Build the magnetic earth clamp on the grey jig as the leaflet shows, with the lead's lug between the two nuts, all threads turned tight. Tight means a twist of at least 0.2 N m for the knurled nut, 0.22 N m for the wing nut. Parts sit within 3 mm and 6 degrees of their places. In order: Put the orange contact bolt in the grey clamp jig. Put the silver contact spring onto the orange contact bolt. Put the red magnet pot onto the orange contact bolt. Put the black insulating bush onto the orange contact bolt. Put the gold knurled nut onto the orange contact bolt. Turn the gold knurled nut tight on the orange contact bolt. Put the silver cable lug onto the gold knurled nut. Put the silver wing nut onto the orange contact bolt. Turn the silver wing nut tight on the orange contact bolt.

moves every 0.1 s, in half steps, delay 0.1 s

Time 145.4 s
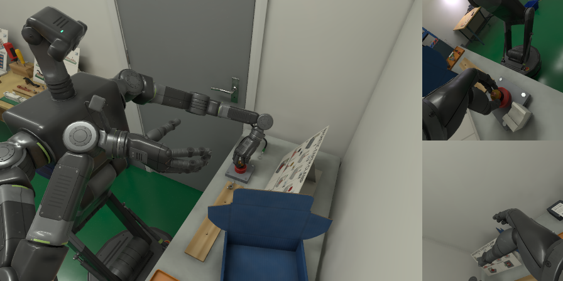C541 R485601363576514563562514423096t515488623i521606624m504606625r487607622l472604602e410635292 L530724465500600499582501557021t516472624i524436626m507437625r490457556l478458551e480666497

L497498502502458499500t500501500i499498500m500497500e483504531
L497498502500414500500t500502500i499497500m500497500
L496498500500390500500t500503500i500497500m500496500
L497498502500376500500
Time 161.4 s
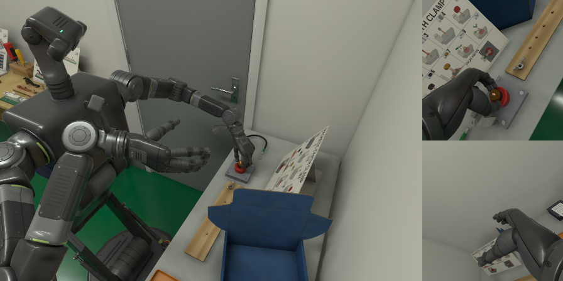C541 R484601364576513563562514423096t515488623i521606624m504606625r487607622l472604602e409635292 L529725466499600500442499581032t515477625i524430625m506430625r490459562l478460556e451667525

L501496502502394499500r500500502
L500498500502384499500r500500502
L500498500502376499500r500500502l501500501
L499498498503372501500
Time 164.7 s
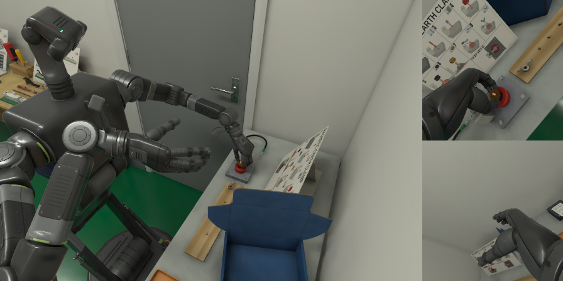C541 R484601364576514563562514423096t515488623i521606624m504606625r487607622l472604602e409635292 L529725466500600500430500572019t514470624i524436625m506435625r490457556l478458551e448670524

L499498498500504500500t503475491i498513496m500513495
L499498498500514500500r500500499l500500499
L499498498501528502500t504474490
L498498497501542502500t504470487i497515495m500515493l500499499
L496498498500554500500t504467485i496516494m500517492
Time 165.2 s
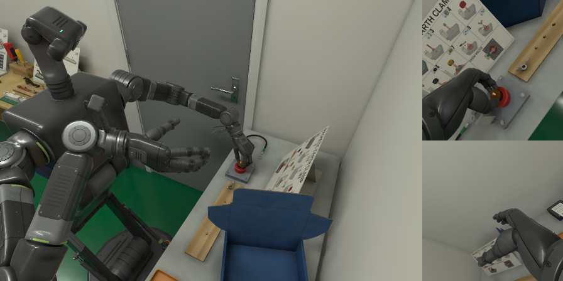C541 R484600364576513563562514423096t515488623i521606624m504606625r487607622l472604602e409635292 L530725466500600500437500577018t515469624i525437625m505435625r490457556l478459551e449669524

L495498496498558501500t503465484i496518493m500517492
L495498496498560501500t502466484
L495498496499558503500
L494498494501560502500
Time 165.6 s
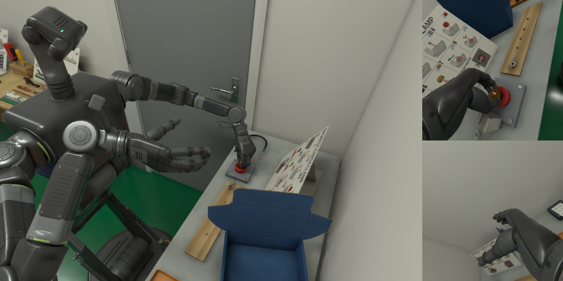C541 R484600364576514563562514423096t515488623i521606624m504606625r487607622l472604602e409635292 L530725466500600500469500595017t518469624i524436625m504436625r490457556l478458551e455669521

L492498495501560502500t498466484
L492498495501554502500
L494498497499542503500
L491496496499530503500
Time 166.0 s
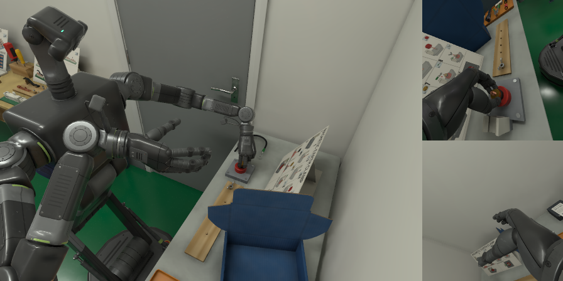C541 R485601364576514563562514423096t515488623i521606624m504606625r487607622l472604602e409635292 L530725466500600500506500600017t519469624i524436625m504437625r490457556l478458551e463669515

Lt496466484
L491498496
Lt495466484
hold
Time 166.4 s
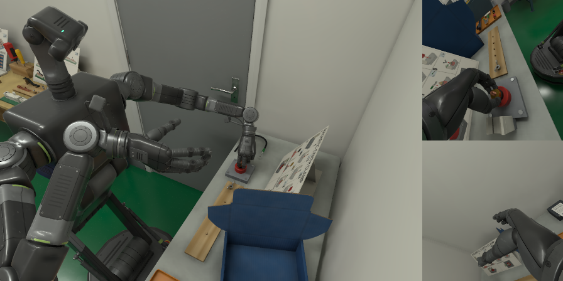C541 R485601364576514563562514423096t515488623i521606624m504606625r487607622l472604602e409635292 L530725466500600500518500598017t519469624i524436625m504437625r490457556l478458551e466669513

hold
L492498498501510502500t494466484
L492498498501520502500
L491498496501532502500
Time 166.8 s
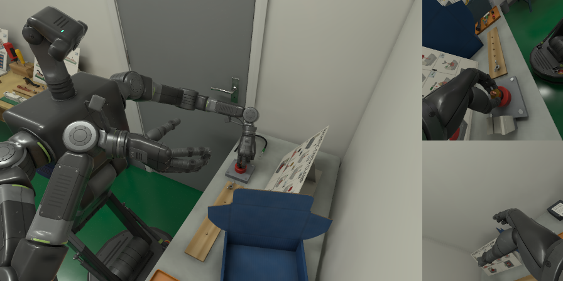C541 R485601364576514563562514423096t515488623i521606624m504606625r487607622l472604602e409635292 L530725466500600500519500598017t519469624i524436625m504437625r490457556l478458551e466669512

L491498496501544502500t492466484
L492498498501550502500
L491498496501552502500
L489496497501544502500
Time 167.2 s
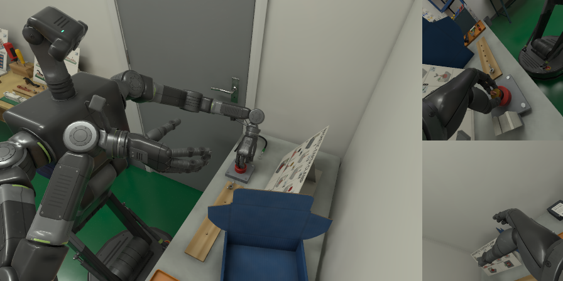C541 R485601364576514563562514423096t515488623i521606624m504606625r487607622l472604602e409635292 L530725466500600499546500589017t517469624i524436625m504438625r490457556l478458551e471669507

L490496499501532502500
L490496499501520502500t491466484
hold
hold
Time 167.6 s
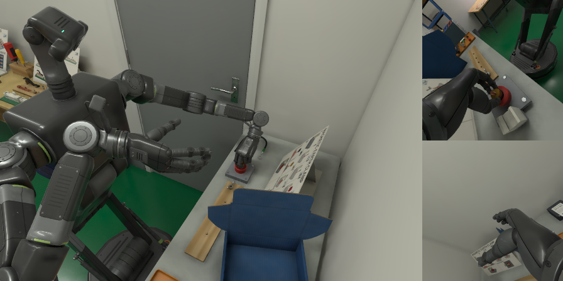C541 R485601364576514563562514423096t515488623i521606624m504606625r487607622l472604602e409635292 L530725466501600499561500579017t518469624i524435625m504438625r490457556l478458551e475668503

hold
hold
Lt491466484
hold
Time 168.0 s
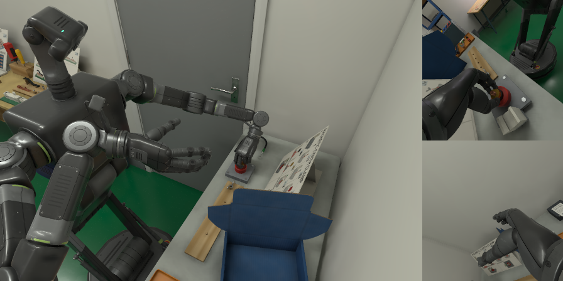C541 R485601364576514563562514423096t515488623i521606624m504606625r487607622l472604602e409635292 L530725466500600499561500579017t516469624i524436625m504437625r490457556l478458551e475668503

hold
Lt495475490i498513496m502511495
Lt498493498i499504499m501503499
Lt501500500i500499500m500499500
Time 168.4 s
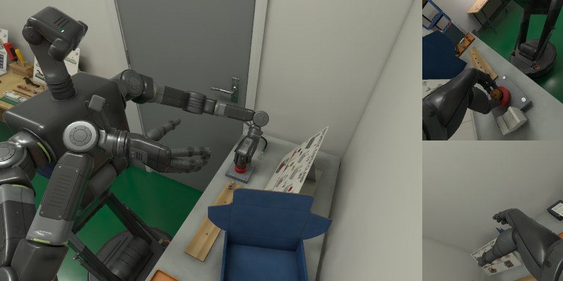C541 R485601364576514563562514423096t515488623i521606624m504606625r487607622l472604602e409635292 L530725466500600499561501579018t514469624i524436625m504437625r490457556l478458551e475668503

Lt500501500i500498500m500498500
Lt500501500i500498500m500497500
Lt500501499i500497500m500497500
Lt500505499i500494500m500494500r500501502l500501501
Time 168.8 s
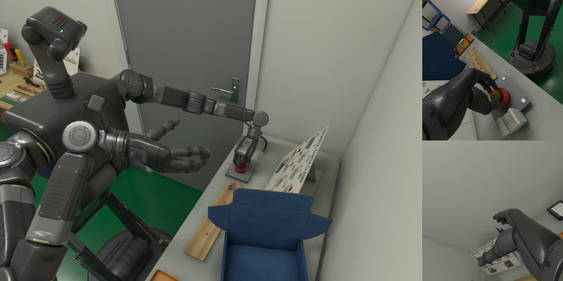C541 R484600364576513563562514423096t515488623i521606624m504606625r487607622l472604602e409635292 L529725466500600499562501578024t515473625i524434625m504435625r490457556l478458551e475668503

Lt500507499i500494500m501493500r500501504l500502504
Lm502495500l501503504
Lt500502500r500501506l501501505
Lt500499501i499500500
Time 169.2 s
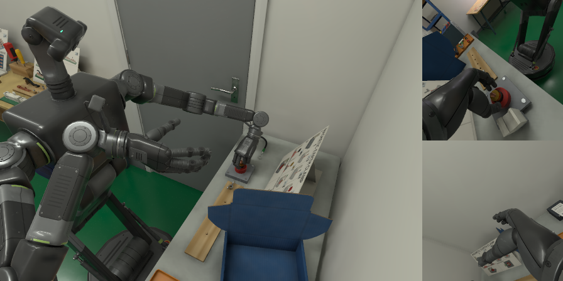C541 R484601364576514563562514423096t515488623i521606624m504606625r487607622l472604602e410635292 L529725466500600500562500578037t515480624i524428625m505428625r490459560l478461555e476668502

Lr500501505l500500503
Lr500500502
Lm501500500r500500502l500500502
hold
Ll501500501
L497492499
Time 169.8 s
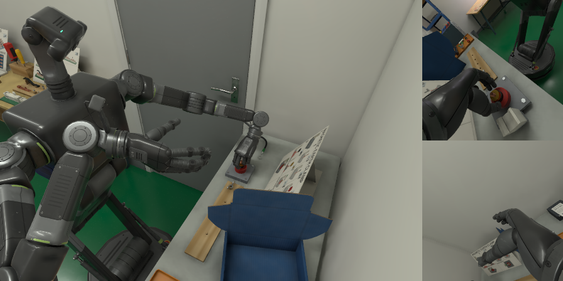C541 R485601364576514563562514423096t515488623i521606624m504606625r487607622l472604602e410635293 L530725466500600500562500578036t515479625i523428625m506428625r490460566l478461559e476668502

L497484499
L497472499
L497460499
L497458499
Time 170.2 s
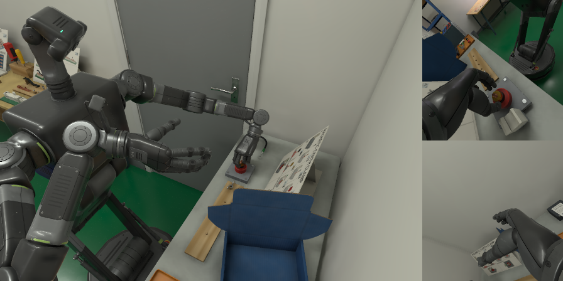C541 R485601364576514563562514423096t515488623i521606624m504606625r487607622l472604602e410635293 L530722466500600500562500578036t515479625i523428625m507428625r490460566l479461559e476667503

L499464498
L497478499
L497488499
hold
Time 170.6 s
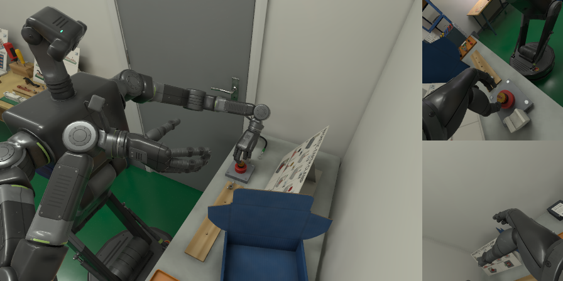C541 R484601364576513563562514423096t515488623i521606624m504606625r487607622l472604602e410635292 L530716466500600500562500578036t515479625i523428625m507428625r490460566l479461559e476665505

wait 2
Lt500504500i499494501m499505498
Lt500515501i497483502m498519485
Lt500526500i495473500m499525469
Lt501527498i495475497m501521457
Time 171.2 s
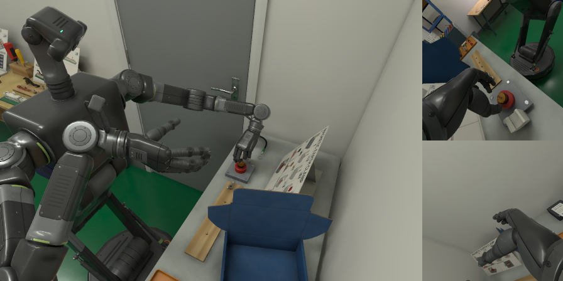C541 R484601364576513563562514423096t515488623i521606624m504606625r487607622l472604602e410635292 L530716466500600500562500578045t514488626i521415627m505442615r490460566l479461559e476665505

Lt501519497i495485496m501510470
hold
Lm500500494
hold
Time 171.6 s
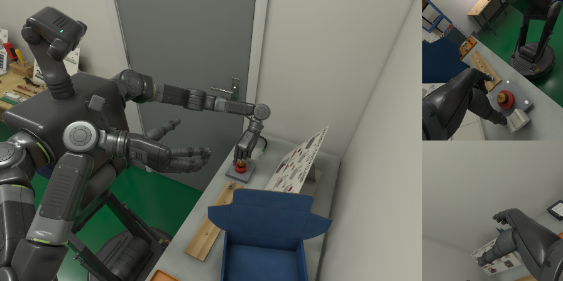C541 R485601364576514563562514423096t515488623i521606624m504606625r487607622l472604602e410635293 L530716466500600500562500578068t515512623i516399625m506457578r490460566l479461559e476665505

hold
Lm500500499
hold
Lt500494501i500501500
L509496511500488500500t499487501i499506500
L522494526501470502500t499485500i499510500
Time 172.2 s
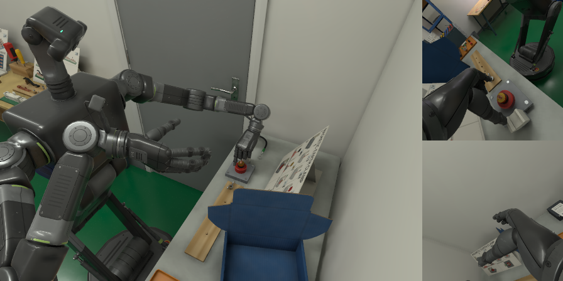C541 R485601364576514563562514423096t515488623i521606624m504606625r487607622l472604602e410635293 L530716466500600500562501578064t516509624i516402626m506457575r490459566l479461559e476665505

L532496539501454502500t500487495
L535502540500446500500t500488488i500503498
L537506539502442499500t501489484i500506490
L539506539502440499500t501490488i501510483
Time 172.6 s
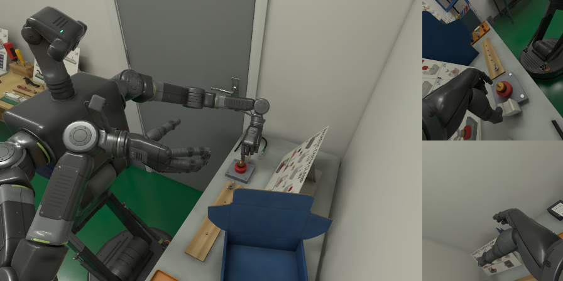C541 R485601364576514563562514423096t515488623i521606624m504606625r487607622l472604602e410635293 L535716472498600500539501592043t515492619i515410626m506457575r490459566l479461559e475664507

L538504538502442499500t501489493i501510484
L538506538500442500500t501490498i501509491
L538506538502442499500t500495499i501510497
L539506539502442499500t500499500i501506500
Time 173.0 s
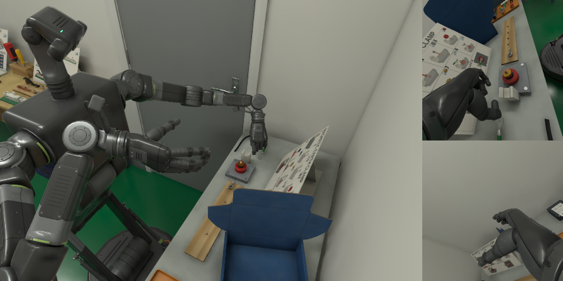C541 R484601364576513563562514423096t515488623i521606624m504606625r487607622l472604602e409635292 L544718481498600500495500600021t517477607i516425608m506457575r490459566l479461559e472664510

L539506539502442499500i501504500
L538506538500442500500i500502500
L538506538502442499500t501498500
L536504534502442499500t500498499i500503499m500500499
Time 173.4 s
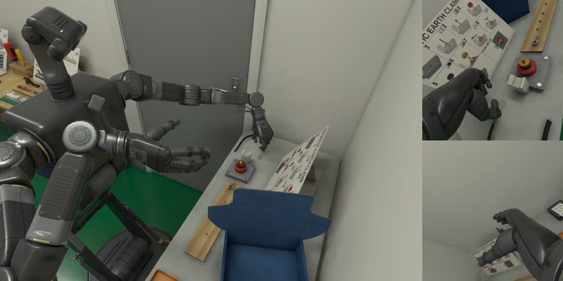C541 R484601364576513563562514423096t515488623i521606624m504606625r487607622l472604602e409635292 L552720489498600499457500590018t517477607i517431608m506457575r490459566l479461559e470665512

L532504535502442499500t500499500i500501500e483496519
L527502530501442497500
L520506530502444496500i500499500m500500501
L514508524501448497500
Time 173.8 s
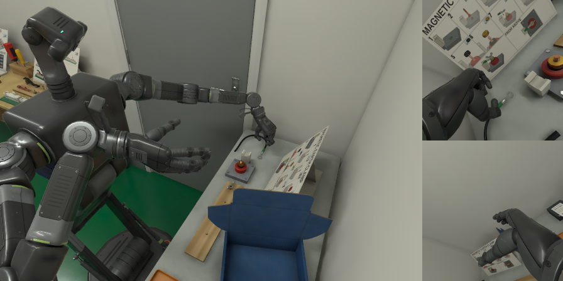C541 R484601364576513563562514423096t515488623i521606624m504606625r487607622l472604602e409635292 L559721496498600499425499566015t517475606i517432608m506457574r490459566l479461559e467664516

L507520517502460499500
L503530510502474499500
L501534502502488499500
L500526500
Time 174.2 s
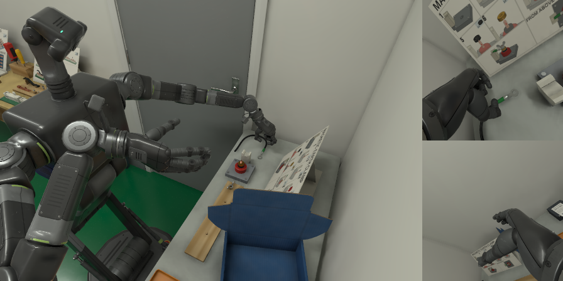C541 R484600364576513563562514423096t515488623i521606624m504606625r487607622l472604602e410635292 L561725499499600500412499547016t517475607i517432607m506457575r490459566l479461559e465665517

L499514498
hold
hold
hold
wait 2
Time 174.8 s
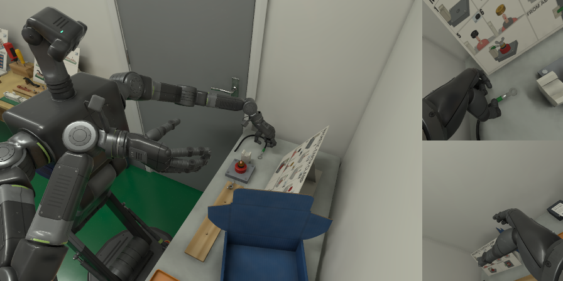C541 R484600364576513563562514423096t515488623i521606624m504606625r487607622l472604602e410635292 L561729499499600500411499545016t517475607i517432607m506457575r490460566l479461559e465667516

L497502499t500499500
L497506499t501495498i501505498m500500498r500500499l500500499
L498516501t500498500i500502500m500499500r500501500l500501500
L498524501t500496499i500503499m500500499r500500499l500501500
L498534501t501491497i501508497m500500497r500500497l500500498
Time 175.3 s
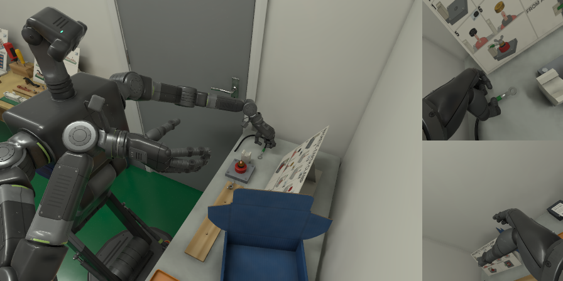C541 R484600364576513563562514423096t515488623i521606624m504606625r487607622l472604602e410635292 L561732500499600500411499545012t517472606i518434607m506457574r490460566l479461559e465668515

L497536502499502498500t500501500i500501500m500500501r500499500l500499500
L498534501t501497499i501505499m500500499r500500499l500499499
L497528499t500504502i499496502m500500502r500500502l500500502
L499520498i499497502
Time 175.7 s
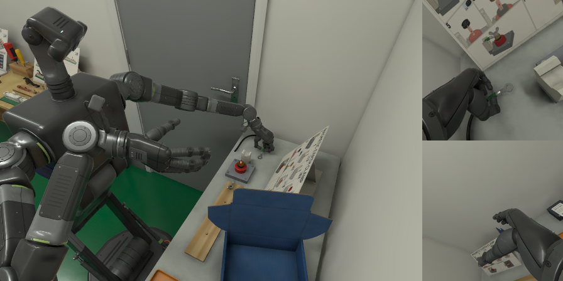C541 R484601364576513563562514423096t515488623i521606624m504606625r487607622l472604602e410635292 L561739500500600500411500546005t518468605i518439606m506457572r490460565l478461558e466671511

L497516499
L497510499
L497506499t500501500
hold
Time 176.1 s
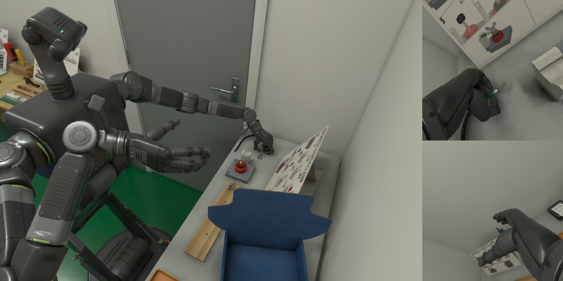C541 R484601364576513563562514423096t515488623i521606624m504606625r487607622l472604602e410635292 L561742500500600500411500546010t518471606i517435608m506457574r490460566l478461560e467672509

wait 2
Lt500495500i501505500
hold
Li501505500
Lt500498500i500505500
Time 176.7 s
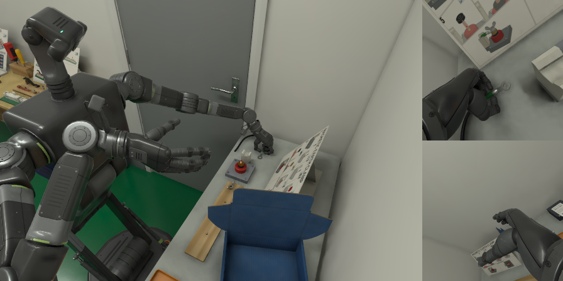C541 R484601364576513563562514423096t515488623i521606624m504606625r487607622l472604602e410635292 L561743500500600500411500546007t518469606i518437608m506457574r490460566l478461560e467673509

Li500505500
Lt500498500i500502500
Lt500499498i500503498l501500499
Lt501492495i502508495m500500498r500500497l501500498
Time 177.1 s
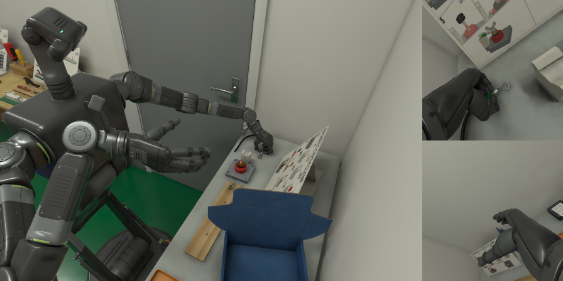C541 R484600364576513563562514423096t515488623i521606624m504606625r487607622l472604602e410635292 L561743500500600500411500546002t517466606i518442608m506457574r490460566l478461560e467673509

Lt502486492i503514491m500500497l501500497
Lt502485492i503514491m500500497r500500497
Lt502484492i503515491m500500497r500500497l501500497
Lm500500497r500500497
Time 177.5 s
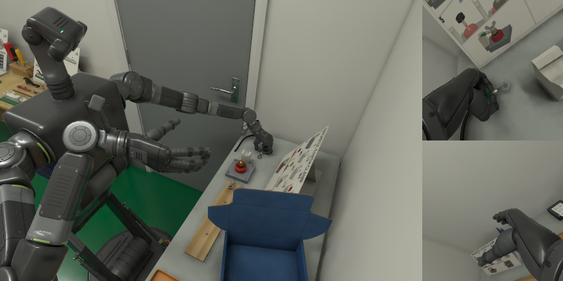C541 R484601364576513563562514423096t515488623i521606624m504606625r487607622l472604602e410635292 L561743500500600500411500546000t518464604i519444606m506457571r490460563l479461557e467673509

Lm500500497r500500497l500500498
Lm500500497r500500497l500500498
hold
Lm500500497r500499497l500499498
L499494498
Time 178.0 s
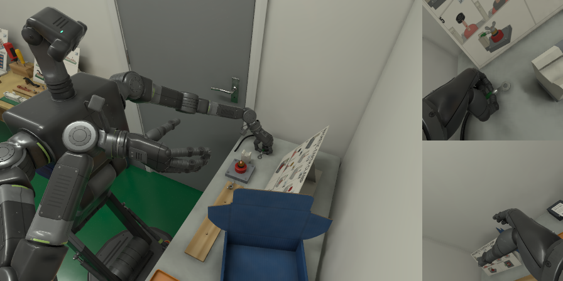C541 R484601364576513563562514423096t515488623i521606624m504606625r487607622l472604602e410635292 L561743500500600500411500546000t518464605i519444607m506457566r490460559l479461553e467673509

L499492498
L497486499m500499498r499499499l500499499
L497478499
L496464498
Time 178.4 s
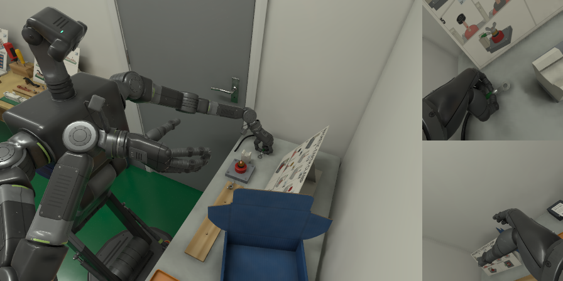C541 R484601364576513563562514423096t515488623i521606624m504606625r487607622l472604602e410635292 L561742500500600500411500546000t518464605i519444607m506457564r490459557l479460552e466672509

L494452497i503516490m500499500r500498499l500499499
L492438495
L489432493
L482436485
